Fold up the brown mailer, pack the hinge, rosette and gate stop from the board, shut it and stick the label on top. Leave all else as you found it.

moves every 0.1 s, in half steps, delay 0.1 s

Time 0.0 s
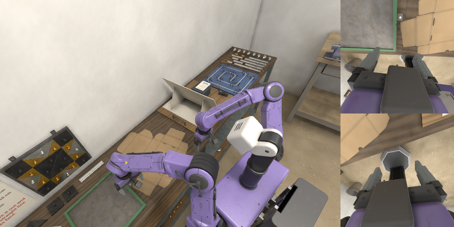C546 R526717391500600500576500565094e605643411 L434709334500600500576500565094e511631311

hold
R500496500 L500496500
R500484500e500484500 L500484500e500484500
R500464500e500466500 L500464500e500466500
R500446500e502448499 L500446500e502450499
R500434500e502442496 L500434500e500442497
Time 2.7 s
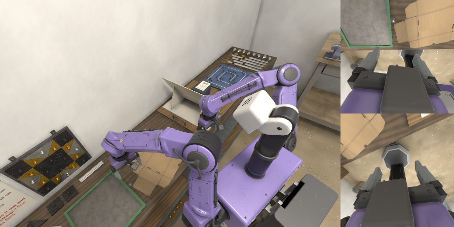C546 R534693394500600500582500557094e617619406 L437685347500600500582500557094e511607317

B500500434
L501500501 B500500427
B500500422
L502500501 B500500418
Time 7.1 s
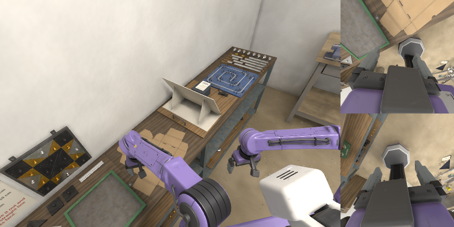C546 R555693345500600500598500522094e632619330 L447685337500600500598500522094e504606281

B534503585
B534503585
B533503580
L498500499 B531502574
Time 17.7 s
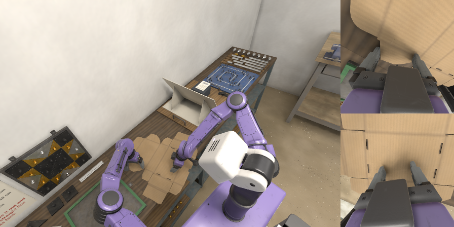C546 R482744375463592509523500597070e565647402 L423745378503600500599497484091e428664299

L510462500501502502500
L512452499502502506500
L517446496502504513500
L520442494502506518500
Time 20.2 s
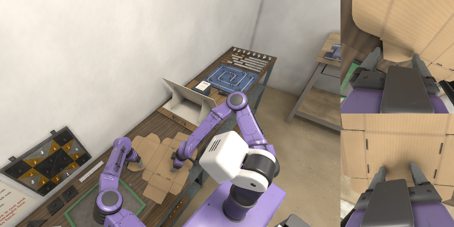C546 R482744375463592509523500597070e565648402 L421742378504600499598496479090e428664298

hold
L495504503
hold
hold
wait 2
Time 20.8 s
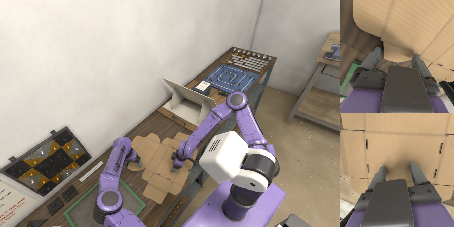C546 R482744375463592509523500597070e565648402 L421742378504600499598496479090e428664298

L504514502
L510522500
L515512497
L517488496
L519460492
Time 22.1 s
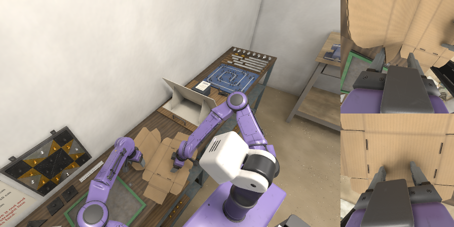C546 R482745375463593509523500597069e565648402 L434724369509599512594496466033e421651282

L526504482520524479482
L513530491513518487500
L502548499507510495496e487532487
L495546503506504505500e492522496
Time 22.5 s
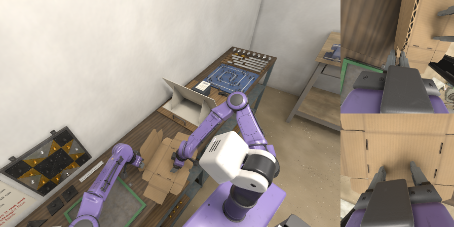C546 R482745375463593509523500597069e565648402 L438726367518596520589492456011e418655275

L492532506507502510500
hold
L495506503503500505500
hold
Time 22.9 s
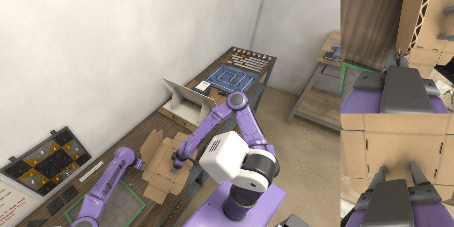C546 R482745375463593509523500597069e565647402 L437730367514596523589498455011e417657275

hold
hold
L498504501498500501489
hold
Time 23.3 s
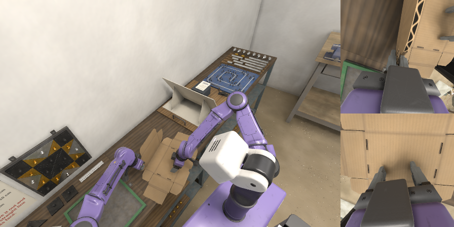C546 R482745375463593509523500597069e565647402 L437730367513596523589498455007e417656275

L499504503
hold
L501500502
L508484497502500506500
L514462493505500511500
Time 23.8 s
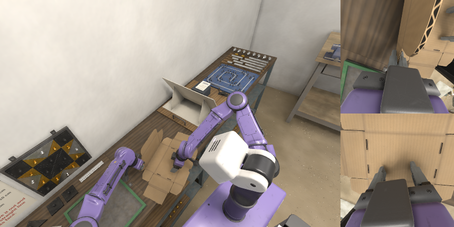C546 R482745375463593509523500597070e565647402 L437729367513596523590499456007e417655274

L525446487
L535440481497500499500
L547444477491500484500e503480486
L558454472485500471500e500492490
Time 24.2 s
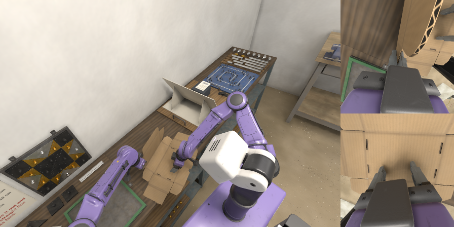C546 R482745375463593509522500597070e565647402 L441721365508596526590504456007e418649271

L567476466483502468500e498502494
L573496465484502470500e497508495
L573520465487502475500
L569542467488502479500
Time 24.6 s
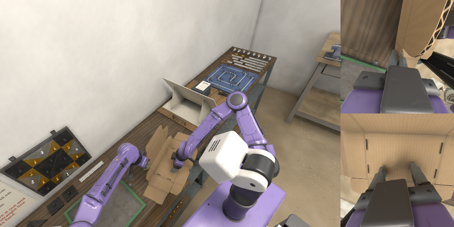C546 R482745375463593509522500597070e565648402 L450716361520596520590491457008e418649270

L557558473491502484500
L536556482
L505522497501500504500
L478488510505500514500
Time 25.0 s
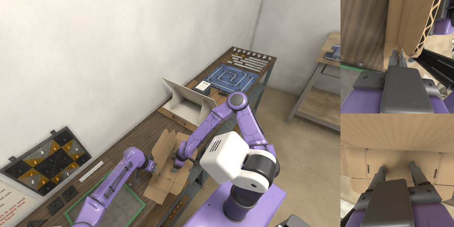C546 R482744375463592509522500597070e565648402 L459721356527595516588483457007e418650270

L451472524506500515500
L432470532505500514500e503492501
L442482528
hold
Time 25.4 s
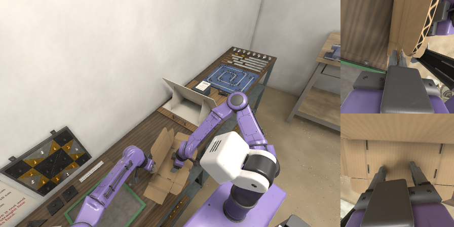C546 R482744375463592509522500597070e565648402 L453716359520596519589490456007e419648270

hold
L491506504
hold
hold
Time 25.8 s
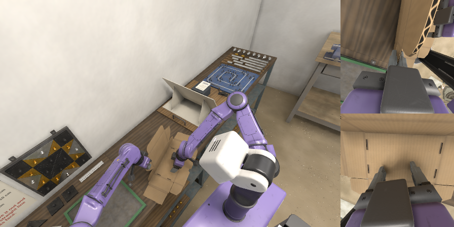C546 R482744375463592509522500597070e565648402 L450716361519596520589492456007e418649270

hold
L480498506503502501526
L461492507506502501540
L444492500510502500540
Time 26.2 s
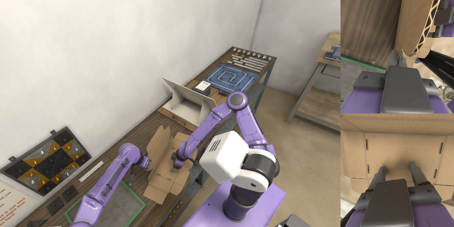C546 R482744375463592509522500597070e565648402 L449715361519596520589492455024e418649269

R498518504 L432496486513500501511
R499500506499496498500 L426512463518498502500
R498484508500488500493 L424532446522496507476e478542397
R495478521500464500500 L439560447525490522500e483540400
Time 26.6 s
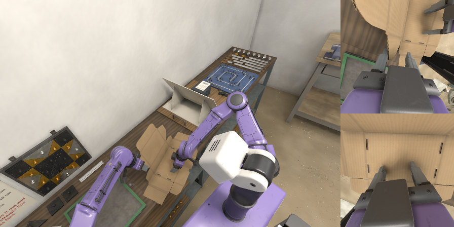C546 R482744375464593508522500598070e566647402 L439715358518594528589496455050e415652258

R490478528499440503494 L462584458526482538461e489534427
R489488537499422503500e548542520 L485600474528478551500e495522467
R487496541499414503493e540558523 L500604486527476554500e494520499
R485500545499410503500 L505578494522484539500
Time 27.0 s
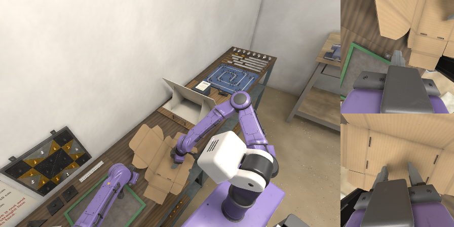C546 R481741379462593496491500600049e573652404 L432728351496591541591520465000e414657250

R485502545499408503493 L506544498513492523500
R486500543498408504500
R488500542498408504493
R489500544498408504500e471556508
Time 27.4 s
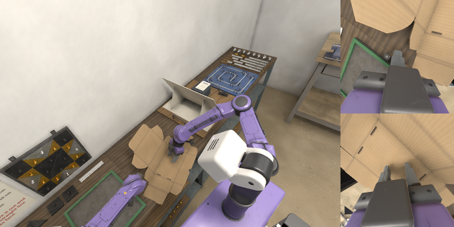C546 R479742387468592478445501583035e574661406 L432736351482586548589535471000e413659252

R491502543498412504500
R492512535499430503500
R496522522499452503500
R498530511501474502500
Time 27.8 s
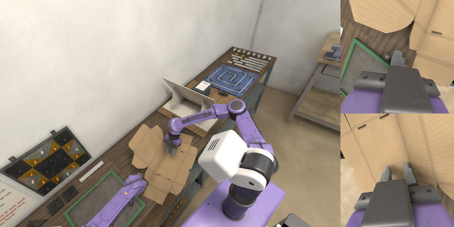C546 R477742393480591465414501551035e568668407 L432736351482586547589535471000e413659252

R501530504
R499522503
hold
hold
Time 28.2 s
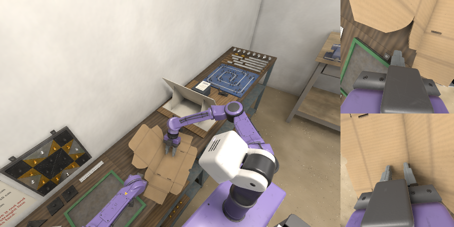C546 R477744394482591464410499544035e567669407 L433735350482586548589535471000e413659252

hold
L501520523500498500500
L503534544
L508546558
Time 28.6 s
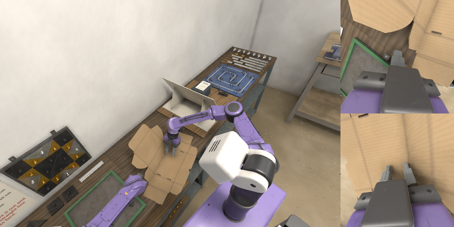C546 R477744394482591464410500544035e566669407 L433738352481586548589535472000e413659255

L513542554
L526522523496498501500
L542498493492498503500
L554478480488500503500
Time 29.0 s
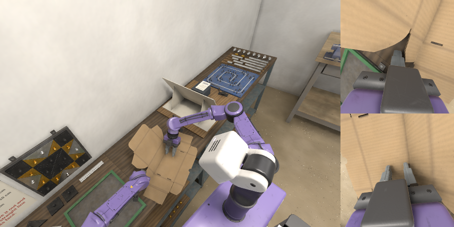C546 R477744394482591464410500544035e566669407 L436742357480587546589535472000e414659264

L565474482486502505500e514468531
L571474495483502504500e521466551
L574478510481500504500e529462570
L573484525479500505500e538466590
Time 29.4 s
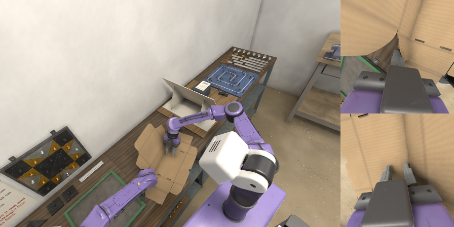C546 R477744394482591464410500544035e566669407 L447737355478589539588535469000e417653270

L566492540477500506500
L558500552476502507500
L547508562476502504500
L531516566478502500500
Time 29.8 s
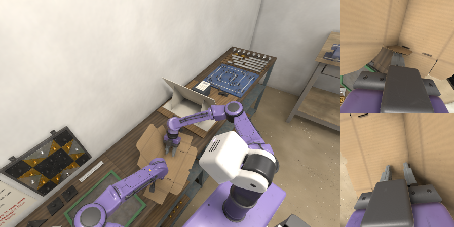C546 R477744394482591464410500544035e566669407 L457736362475593528587534464000e425649287

L515522567481502496500
L497526560484502494500e522536550
L493522546485502493500
L508496509
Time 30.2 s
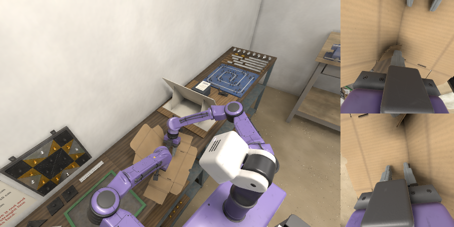C546 R477744394482591464410500544035e566669407 L459740371477596518587529460000e430653297

L531462471495500496500
L544428448e499444467
L546414444499500498520
L558436458496500498500
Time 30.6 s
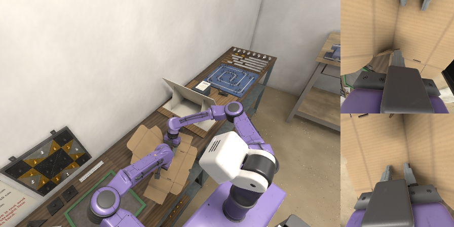C546 R477744394482591464410500544035e566669407 L465731365479596516588526460000e430647294

L574472473494500499540
L596512488492500498540e546488549
L609538500491500497540e556506568
L617552504492500496540e566520578
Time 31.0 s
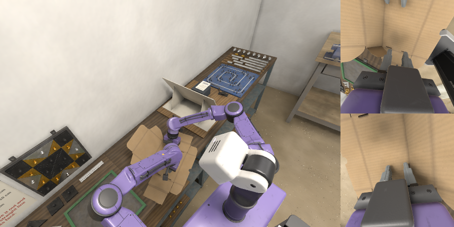C546 R477744394482591464410500544035e566669407 L478729362479597513588525459040e436643298

L615558506492500496540e573526578
L595562505e561530565
L567562505496500498500
L533566506
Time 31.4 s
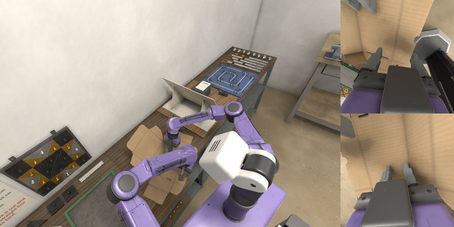C546 R477744394482591463410500544035e566669407 L495738362480598510588522458080e447647309

L512564506
L501548504499500498500
hold
hold
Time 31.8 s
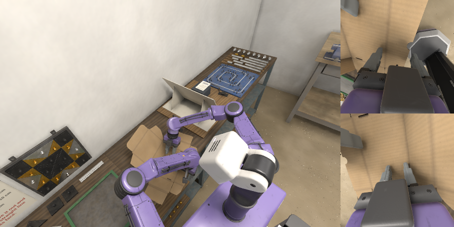C546 R477744394482591464410500544035e566669407 L496746362481598509588521458080e449652313

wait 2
L492504506
L484504509
L477504513e484510494
L473500514
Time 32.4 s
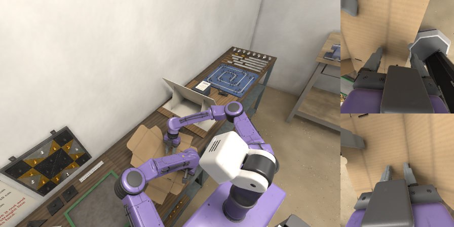C546 R477744394482591464410500544035e566669407 L495747363481598509588521458080e448652312

L479492512499500498500
L486484507498502497493
L487470509496500491500
L484460511495500486487
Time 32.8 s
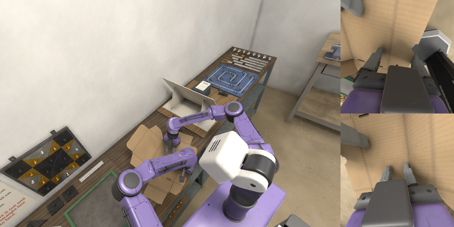C546 R477744394481591464410499544034e566669407 L493745363483598508588519457074e445652311

L477454516498498480500
L469452519503498476489e445502455
L460454523515498475500e435508445
L450462527524500479491e429512435
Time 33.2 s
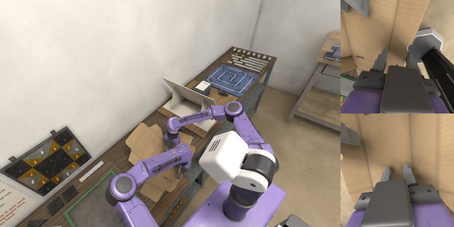C546 R477744395481591464410499544034e566669407 L491738365494600507590509457053e438652305

L444474528534500482500e431516431
L440486529536500485500e436520432
L440502529526498489500e448528446
L442516528
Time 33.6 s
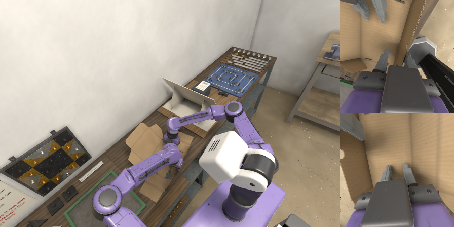C546 R477744395481591464410499544034e566669407 L483734369505597523590506458045e427655294

L449526525
L458530519
L487512506501500502500
L518490490
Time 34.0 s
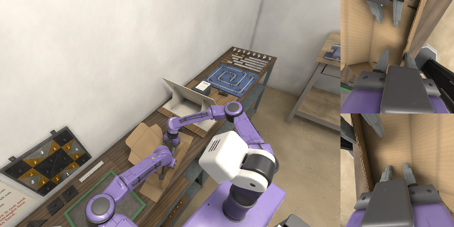C546 R477744395481591464410499544034e566669407 L476737372507596527591505459045e425659292

L546476478
L561472473e517470510
L567466471498500501500e522466514
L566460465495500503487e523462513
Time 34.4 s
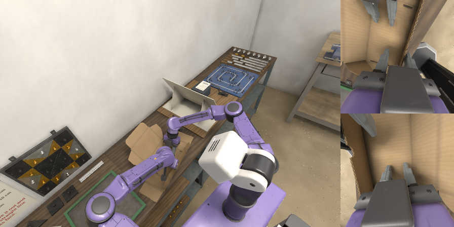C546 R477744395482591464410499544034e566669407 L482733369506596528591506458045e427654294

L548464446493498507500
L526472421494498512484
L504488396496498515500
L489498379497498517484e491454448
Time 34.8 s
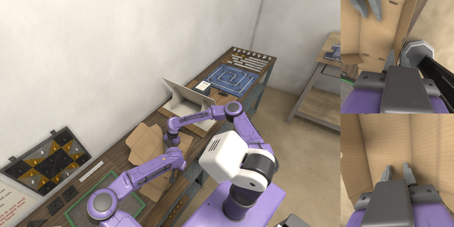C546 R477744395482591464410499544034e566669407 L490728360502597525591509459016e430646292

L481508370497496517500e488460443
L481510373497496517500e490464446
L485508408
L491506448
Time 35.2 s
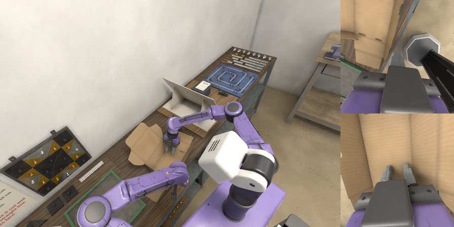C546 R477744395482592464410499544034e566669407 L488728340493597525590517460000e428640283

L495504482498500504500
hold
hold
hold
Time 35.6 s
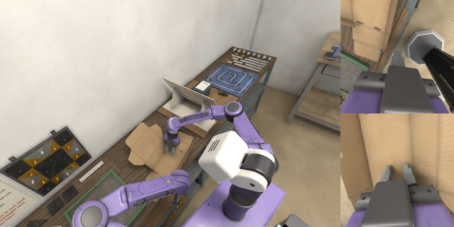C546 R477744395482591464410499544034e566669407 L487729335490597524590519460000e428639283

hold
hold
L501500502
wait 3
L484522509501502502500
L467544513501506502500
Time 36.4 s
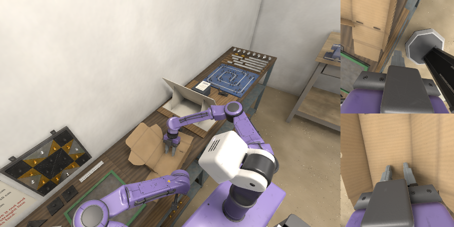C546 R477744395482591464410499544034e566669407 L487729335490597524590519460000e428639283

L454564517502510503500e476546500
L448566519501510504500e472552498
L443548522499508506500
L439522527495506506500
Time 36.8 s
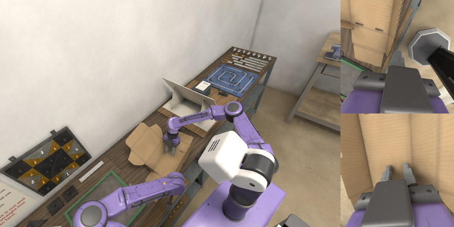C546 R477744395482592464410499544034e566669407 L479739338489596525587521456000e424646283

L440498539488504501500
L445486550483504492500
L459484564480502485500e495520506
L478488574479502480500e500528524
